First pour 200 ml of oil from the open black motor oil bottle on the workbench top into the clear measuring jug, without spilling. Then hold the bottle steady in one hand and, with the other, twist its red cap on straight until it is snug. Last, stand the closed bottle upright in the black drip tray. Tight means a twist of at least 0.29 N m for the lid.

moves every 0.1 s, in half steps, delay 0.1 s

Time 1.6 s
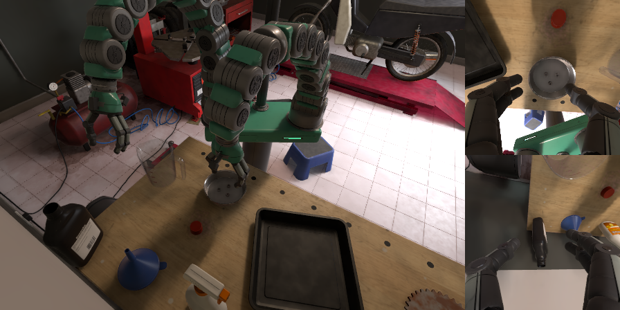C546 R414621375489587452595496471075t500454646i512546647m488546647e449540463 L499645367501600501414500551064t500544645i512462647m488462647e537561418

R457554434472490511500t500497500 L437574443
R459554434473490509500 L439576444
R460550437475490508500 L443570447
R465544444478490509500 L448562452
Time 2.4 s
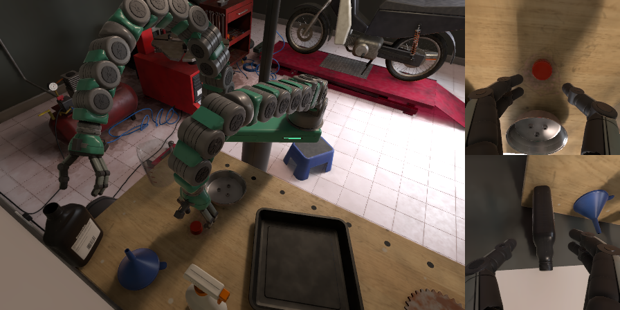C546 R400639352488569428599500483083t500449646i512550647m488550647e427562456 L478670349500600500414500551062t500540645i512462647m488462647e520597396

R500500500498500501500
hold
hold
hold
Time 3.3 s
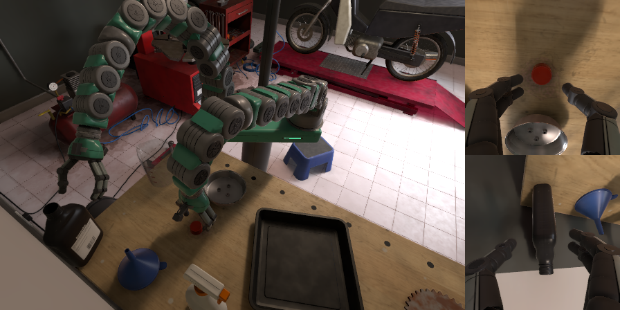C546 R400641350488568428599500483083t500449646i512550647m488550647e425564454 L478671348500600500414500551062t500540645i512462647m488462647e519600395

R494544451 L496520489
R491550446t500504500i500498500m500498500 L495520491
R491548446t500510500i500492500m500492500 L496520495
R492544452t500511500i500489500m500489500 L499518498t500497500i500503500m500503500
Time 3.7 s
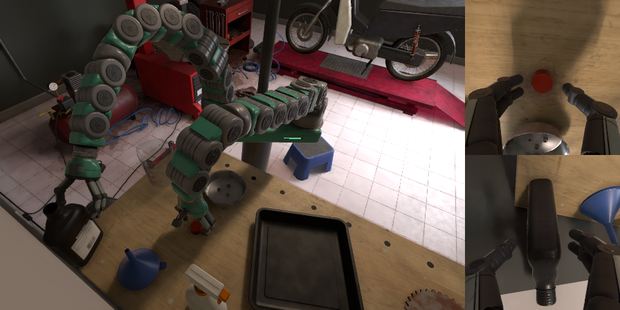C546 R398651339489568428599500484081t500451646i512549647m488549647e422571444 L477675346500600500414500551062t500540645i512462647m488462647e518605393

R496538461t500502500i500499500m500499500 L502514499t500495500i500505500m500505500
R494526470t500509499i500494500m500494500 L500510500t500495500
R496514480t500497500 L499508498t500495500i500505500m500505500
R499510490t500503500 L499506498t500495500i500505500m500505500
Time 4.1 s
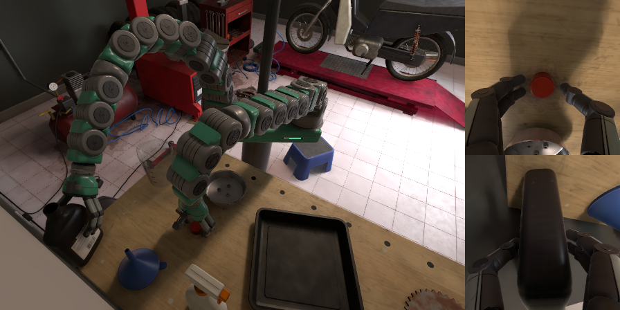C546 R397658331489568428599500484063t500461645i512541647m488541647e421579434 L477678346500600500414500551052t500536646i512466647m488466647e518606393

Rt500505500i500495500m500495500 Lt500495500i500505500m500505500
R500504500t500505500i500495500m500495500 Lt500495500i500505500m500505500
Rt500505500i500495500m500495500 L500500500t500495500i500505500m500505500
Rt500505500i500499500m500499500 Lt500495500i500505500m500505500
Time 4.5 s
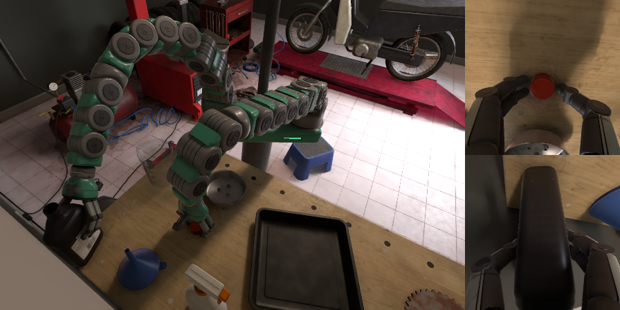C546 R397659331488568428599500484056t500464646i512537647m488537647e421579434 L477678345500600500414500551042t500531646i512471647m488471647e518606393

Rt500502499i500498499m500498499 Lt500495500i500505500m500505500
Rt500514497i500489498m500489498 Lt500495500i500505500m500505500
Rt500525492i500479495m500479495 Lt500499500i500506500m500506500
Rt500532489i500474494m500474494 Lt500494499i500505499m500505499
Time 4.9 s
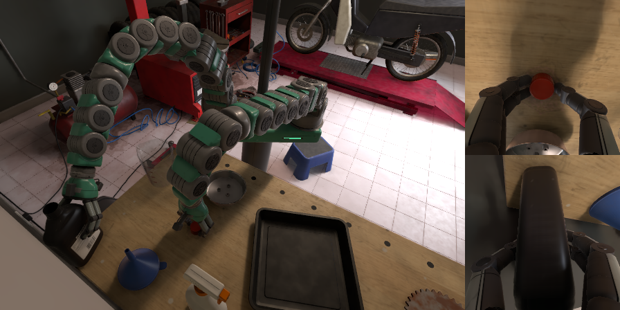C546 R397659331488568428599500484051t500466645i512534646m488534646e421579434 L477678345500600500414500551034t500527646i512476647m488476647e518606393

Rm500476494 Lt500482494i500513496m500513496
Rt500532489i500475494m500475494 Lt500470487i500520492m500520492
Lt500468485i500523491m500522491
Lt500468485i500524490m500524490
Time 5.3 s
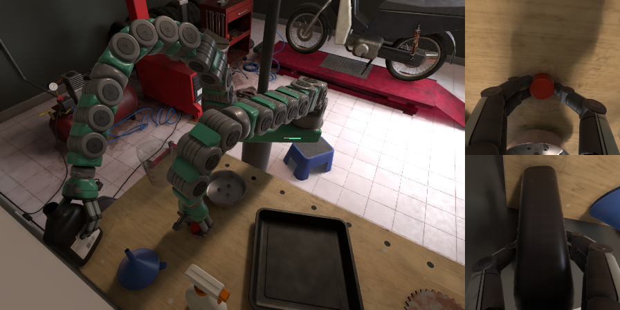C546 R397659331488568428599500484049t500467645i512533646m488533646e421579434 L477678345500600500414500551030t500524645i512477647m488477647e518606393

Lt500470486
R503494503 L503494501
R505486509 L503486503
R506472519 L508476506
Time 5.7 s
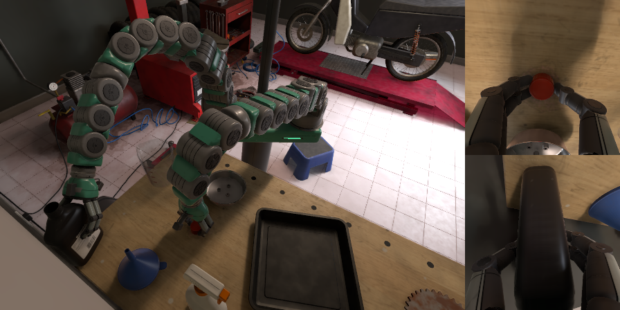C546 R398659331489568428599500484049t500467645i512533647m488533647e421579434 L477678346500600500414500551029t500524645i512477647m488477647e518605393

R506460532503498501500 L513468508
R507450553509494501500e513448540 L521458512502498499500
R503450573514492504500 L527452518504496501500
R499456591520490504500 L540454525507494502500
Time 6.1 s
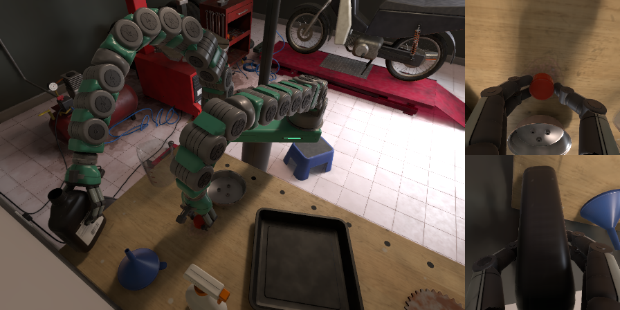C546 R399651340490571430599501487049t500467645i512534647m488534647e423572439 L481670348500600501413500550029t500524645i512477647m488477647e520599395

R498464602524486503500 L550462530509492501500
R495464607526484502500 L556472534511488501500
R496466609527484504500 L555480532511488501500
R497468611527486504500 L542484524509490501500
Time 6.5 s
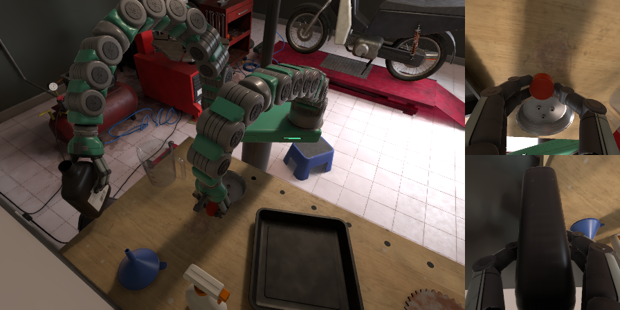C546 R399645362494582443600505497049t500467645i512534647m488534647e424562453 L491663354498600507410495543029t500524645i512477647m488477647e528585399

R497466611527486504500 L525492517506494500500
R495466611528486503500 L511494507
R494468609528484503500 L504498501502500499500
R496466609527484504500e518466542 L502500499
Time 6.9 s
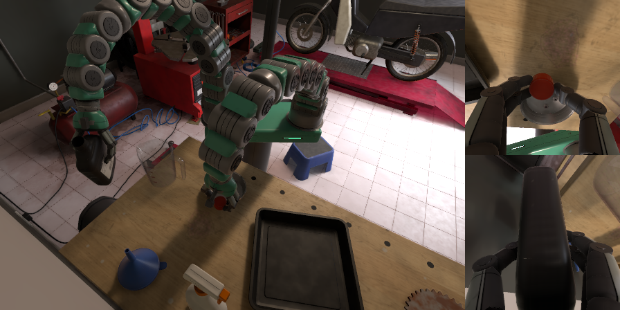C546 R398639388497592461599508511049t500468645i512534647m488534647e427553469 L496661357497599511409493540029t500524645i512477647m488477647e533580401

R496466609527486504500
R498468608528486503500t500530489i500474492m500474492
R503472604529484505500
R518480593531484504500
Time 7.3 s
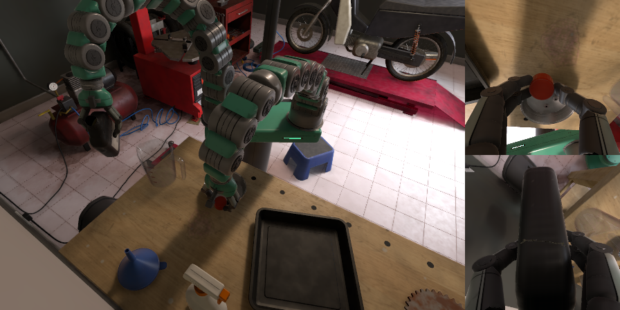C546 R398634409497597477597508521049t500468645i512534647m488534647e430549476 L496661357498599511409493540029t500524645i512477647m488477647e533580400

R537490580531482504500
R561504564533482504500
R578516550533482504500
R585522539533482504500
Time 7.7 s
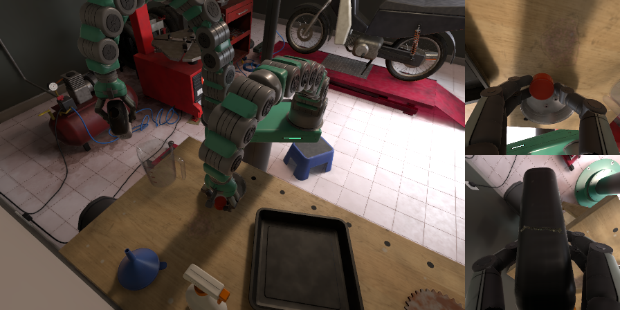C546 R410635426495600501593505536049t500467645i512534647m488534646e441543478 L496661357498599511409493540029t500524645i512477647m488477647e533580400

R575520530528486503500e558490460
R557514519522490501500
R535506511513492502500t500532489i500474493m500474493
R518498504506496500500
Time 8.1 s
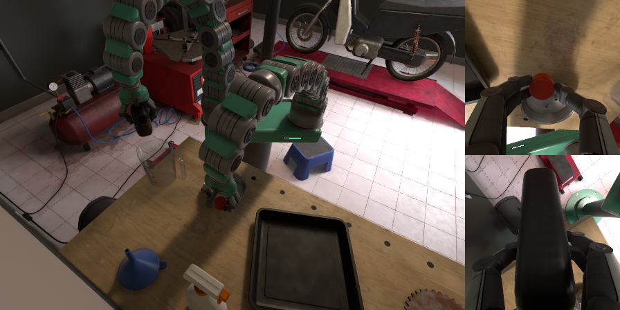C546 R421640431492599515590501544049t500467645i512534647m488534646e450542472 L496661357498599511409493540029t500524645i512477647m488477647e533580400

R506496500
hold
hold
hold
